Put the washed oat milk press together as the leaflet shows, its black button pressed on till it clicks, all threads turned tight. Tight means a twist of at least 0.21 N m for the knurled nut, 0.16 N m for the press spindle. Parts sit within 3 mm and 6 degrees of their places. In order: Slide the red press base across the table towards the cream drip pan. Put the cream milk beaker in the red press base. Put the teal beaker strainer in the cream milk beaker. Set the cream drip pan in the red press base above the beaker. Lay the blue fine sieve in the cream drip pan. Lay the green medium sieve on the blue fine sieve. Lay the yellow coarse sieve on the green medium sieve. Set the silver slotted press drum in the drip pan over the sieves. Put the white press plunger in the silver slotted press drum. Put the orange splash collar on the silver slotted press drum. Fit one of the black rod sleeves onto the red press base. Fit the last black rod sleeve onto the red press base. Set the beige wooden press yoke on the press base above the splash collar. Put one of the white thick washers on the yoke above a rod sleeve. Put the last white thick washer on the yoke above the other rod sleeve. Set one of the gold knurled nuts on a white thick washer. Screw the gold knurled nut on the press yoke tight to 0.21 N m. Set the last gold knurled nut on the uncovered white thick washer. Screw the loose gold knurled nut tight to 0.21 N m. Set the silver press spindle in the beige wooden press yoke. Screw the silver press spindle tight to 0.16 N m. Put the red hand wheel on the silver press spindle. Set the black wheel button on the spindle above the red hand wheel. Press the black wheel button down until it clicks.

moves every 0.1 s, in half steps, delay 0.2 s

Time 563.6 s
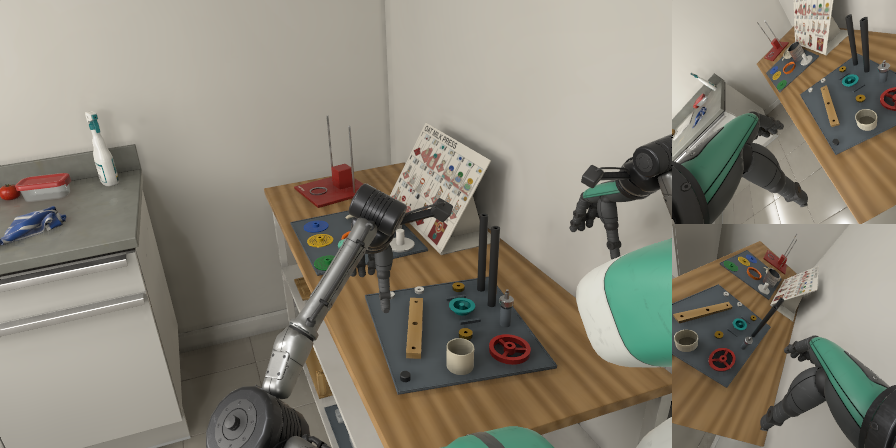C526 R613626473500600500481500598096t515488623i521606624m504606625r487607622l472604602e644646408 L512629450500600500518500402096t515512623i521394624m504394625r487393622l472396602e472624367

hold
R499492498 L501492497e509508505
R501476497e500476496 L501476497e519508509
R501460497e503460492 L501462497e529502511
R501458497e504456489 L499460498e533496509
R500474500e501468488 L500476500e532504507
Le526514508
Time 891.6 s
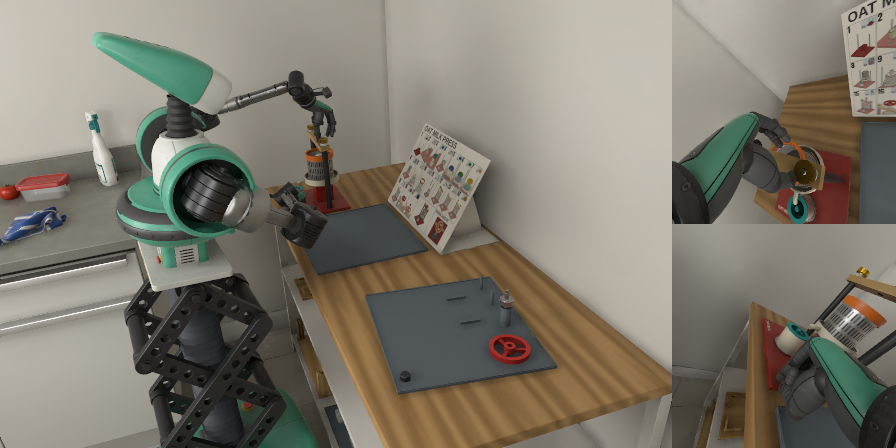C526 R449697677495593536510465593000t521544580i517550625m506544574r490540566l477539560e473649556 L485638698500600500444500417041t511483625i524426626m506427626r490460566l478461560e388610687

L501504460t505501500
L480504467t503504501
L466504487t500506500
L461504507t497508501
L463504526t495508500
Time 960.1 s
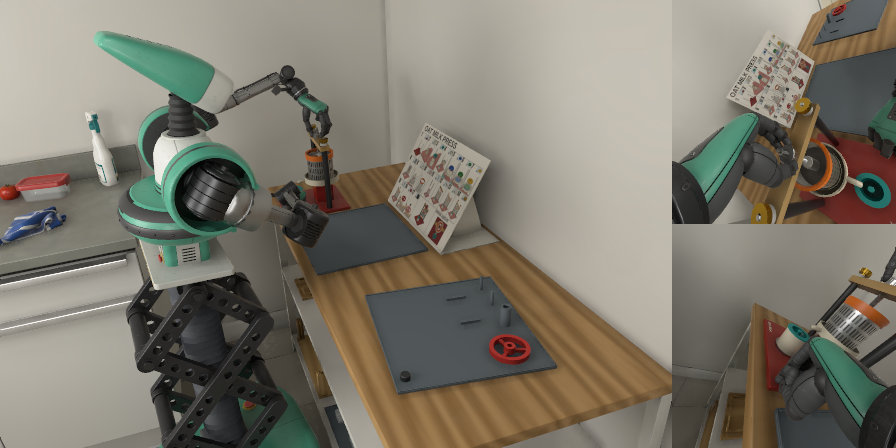C526 R449697677493593535508466594000t521544580i518546624m506544574r490540566l477539560e473649557 L477640710501600500412501548021t518472624i523434625m505437625r490457556l478458551e385611688

Ri492528504 Lt495472489
Ri492528504
R510518502i492529504 Lt497485496i499508498m501506498
R515496495 L503504505500502500500t501500500i500501500m500501500
R529472478496506500500i493522501 Lt500501500i500499500m500499500
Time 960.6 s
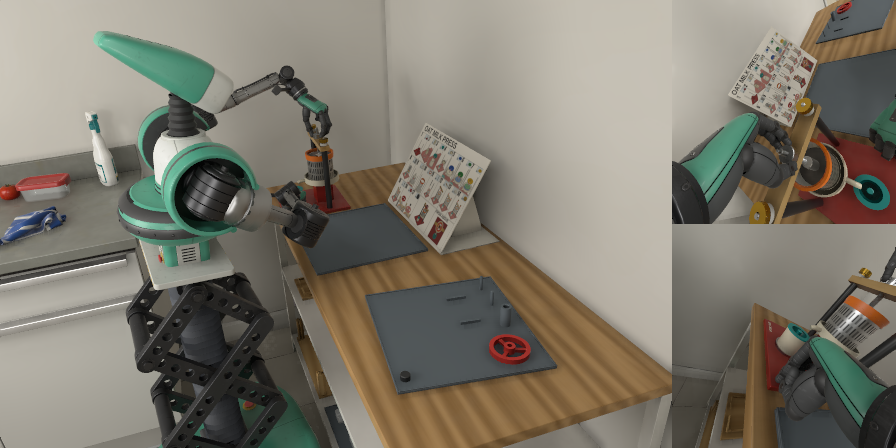C526 R449697677493593535508466594000t521544580i517548624m506544574r490540566l477539560e473649557 L477640710500600499410501544021t517471624i523434625m505436625r490457556l478458551e384611688

R543450445496512500500i498500500 Lt499501500i500498500m500498500
R555446419495518498500i502483498 L499492503t498502500i500498500m500497500
R561450412493518499500i503477497e555492424 L501472502t498503500i500498500m500497500
R563454412493518499500i503482497e552484426 L503450488t497509500i500492500m500492500r500502503l500501503
R563456412493518499500e546482424 L508434465t498513500i500487500m501487500r500503504
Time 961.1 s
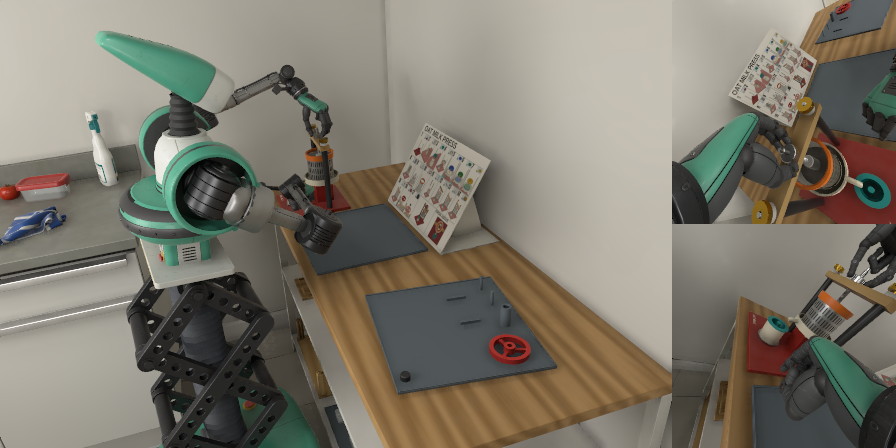C526 R459688665497595532517469594000t521544580i515564628m506544574r490540566l477539560e481649547 L477638711500600499411501545027t518474624i524431626m505433625r490457556l478458551e385610688

R562454410493518499500i501495499e537480423 L523436439t498517500i500483500m501483500r500502506l501502506
R561454408492518502500i501495499e534478425 L538452421t499517500i500483500m501481500
R562456410492518502500e531474424 L555474413t499518500i500482500m500481500r500500503l500500503
R562458410492518502500i500498499e527472424 L564492415t500518499i500483499m500482500r500500502l500500502
R563454412492518502500e522470424 L570502417i500489499m500488500r500500502l500500502
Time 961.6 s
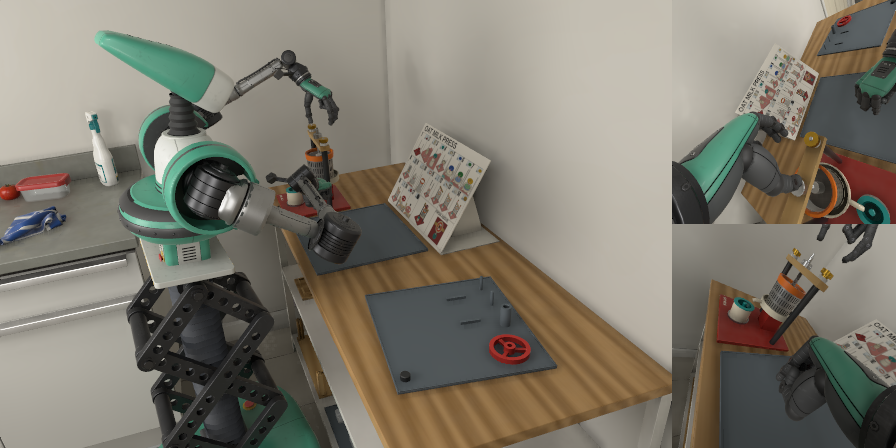C526 R475676642502596527532474591000t521544580i517549625m506544574r490540566l477539560e492645527 L483624697501600500411501545068t515494624i524410626m506412625r490459562l479461557e388607688

R560454411492520502500e518468424 L568508418r500500502l501501502
R560454411491520500500e513464423 L564512415500498500500r500500502
R560454411493518499500e508460421 L564514413
R559454409492518502500 L560518415
R559454409493518503500 L554520422
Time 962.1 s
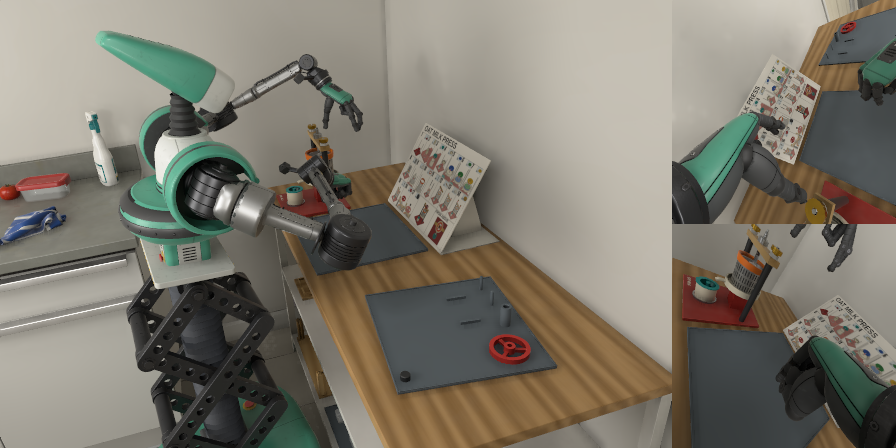C526 R491665619505598520547479586000t521544580i517548624m506544574r490540566l477539560e498637508 L500626676500600500410500544096t515509623i524396625m506397625r490460565l479461559e401608686

R559452409493518503500 L545518435
R559454409492518502500 L531514453
R557454408492518502500 L516506473
R555454409495518503500
R554454407495518503500 L499500498
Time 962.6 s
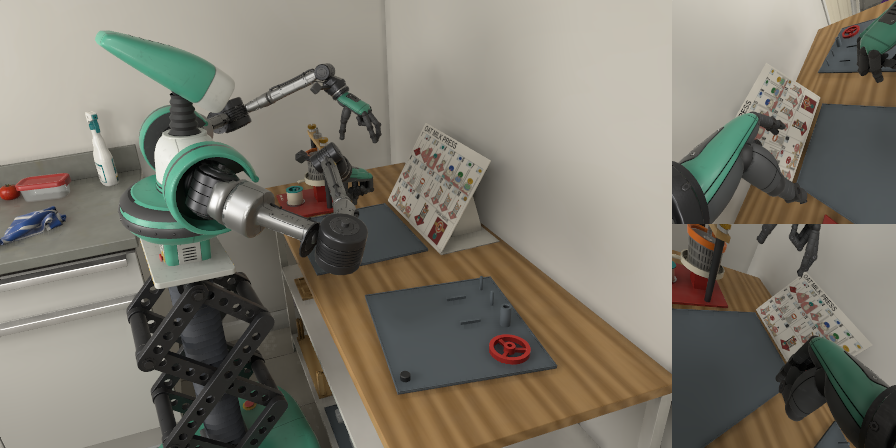C526 R507653595507599514560485578000t521544580i517548624m506544574r490540566l477539560e496627487 L512630659500600500410500544096t515509623i524396625m506397625r490460566l479461559e412610683

R554454407493520503500e468452431
R553456405493520503500
R553456405495518503500
R550458404495518503500 L500498500
R550458402493518503500
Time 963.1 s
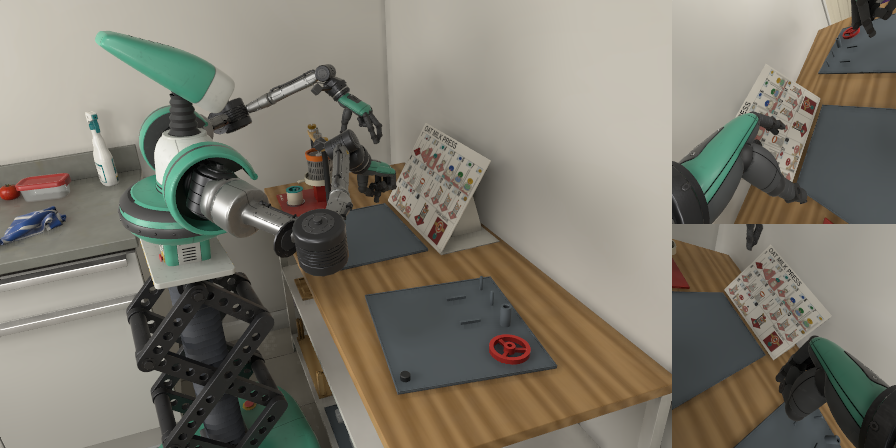C526 R520641571506599508573490568000t521544580i517548624m506544574r490540566l477539560e488616469 L512630658500600500410501544096t515509623i524396625m506397625r490460566l479461559e413610682

R550460402493518503500
R550460402495518504500
R549462400495518504500
R546462399495518504500
R545464402494518505500
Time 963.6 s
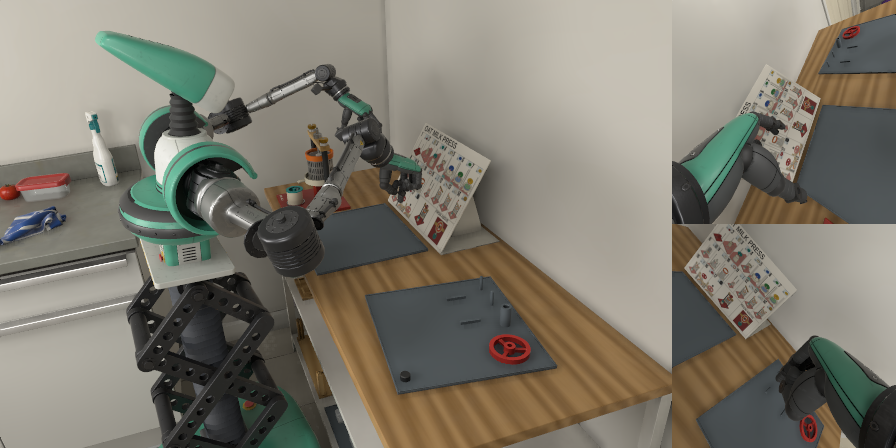C526 R533631545504600503583495555000t521544580i517548624m506544574r490540566l477539560e477608457 L512630658501600500410501544096t515509623i524396625m506397625r490460566l479461559e413610682

R544464405495518503500
R537470417495516503500
R526476437496510502500
R516486464
R509494485500502500500
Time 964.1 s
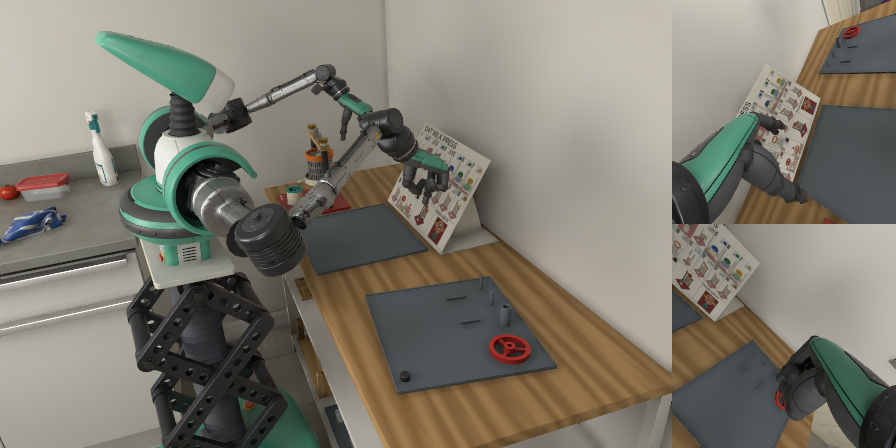C526 R544622522501600499590500543000t521544580i517548624m506544574r490540566l477539560e469603452 L512630658501600500410501544096t515509623i524396625m506397625r490460566l479461559e413610682

hold
hold
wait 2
L499498498
L498496496
L497496495
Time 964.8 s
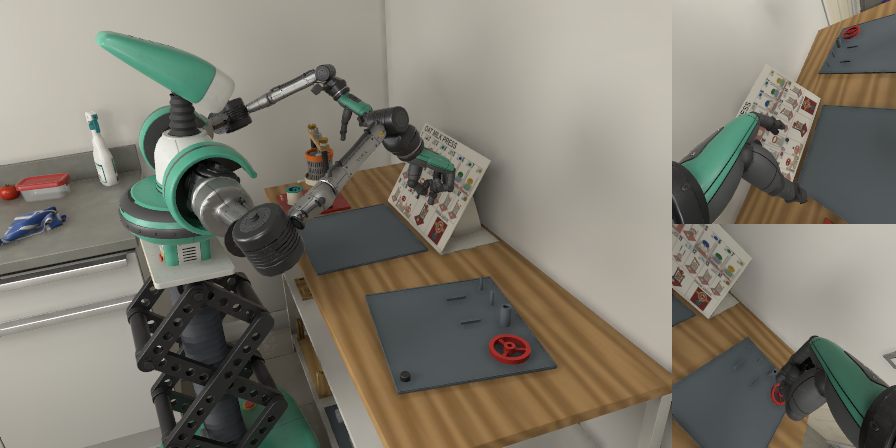C526 R545621518500600499591500541000t521544580i517548624m506544574r490540566l477539560e468603451 L512630658501600500410501544096t515509623i524396625m506397625r490460566l479461559e413610682

hold
hold
hold
B500498500
B500494499
L500498500 B499486497
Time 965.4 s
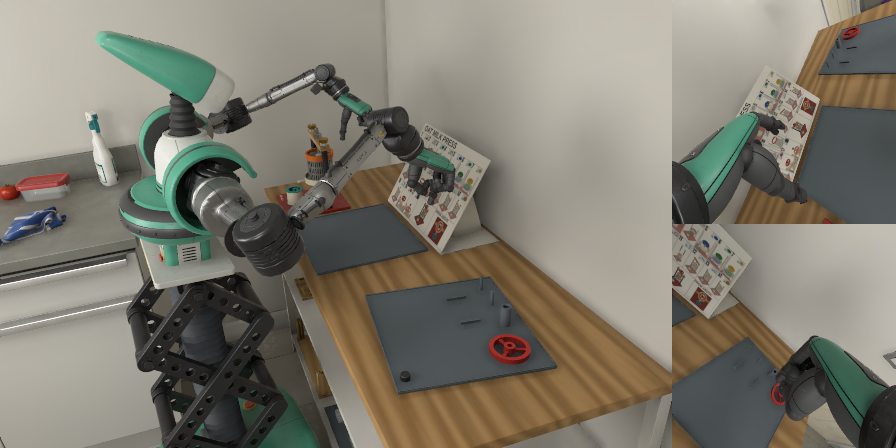C526 R545621518500600499591500541000t521544580i517548624m506544574r490540566l477539560e468603451 L512630658501600500410501544096t515509623i524396625m506397625r490460566l479461559e413610682

B499479495
B499471494
B499464493
B498458492
B498453491
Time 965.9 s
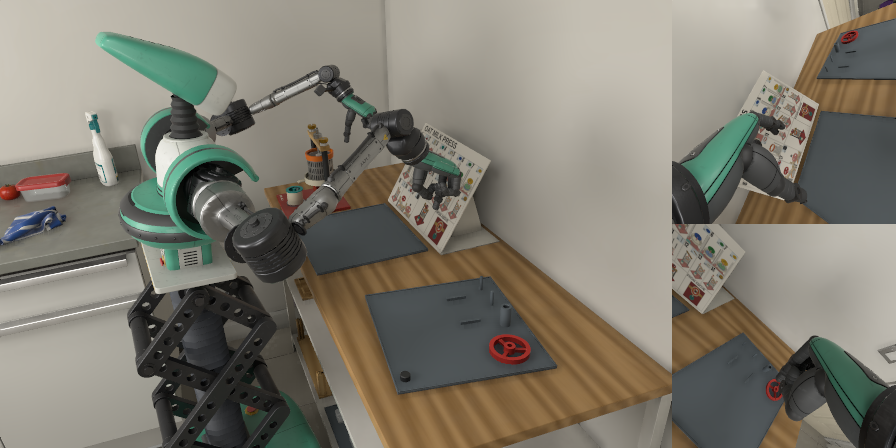C526 R547621510500600499591500540000t521544580i517548624m506544574r490540566l477539560e470603443 L516629649501600499411501545096t515509623i524396625m506397625r490460566l479461559e417610675

B498449489
B498445488
B498442488
B497439488
B497438488
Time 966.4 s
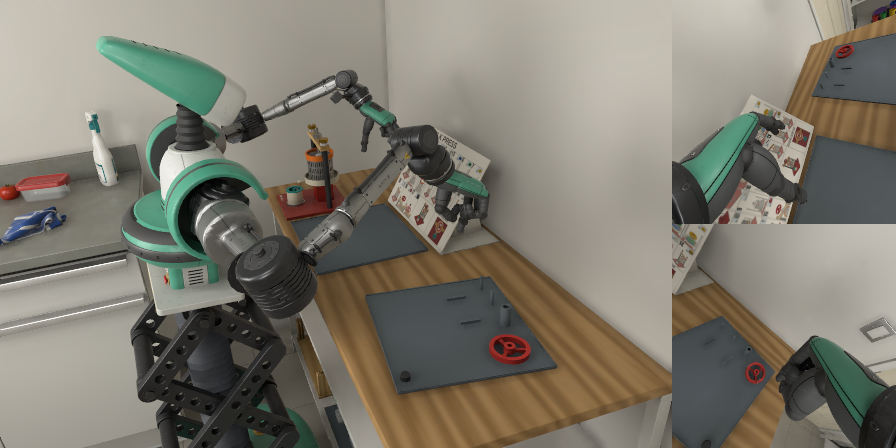C526 R555621482500600499593500537000t521544580i517548624m506544574r490540566l477539560e475603418 L528629622501600500412501548096t515509623i524396625m506397625r490460566l479461559e431610651

B497438487
B498439488
B497441488
B498444489
B498447489
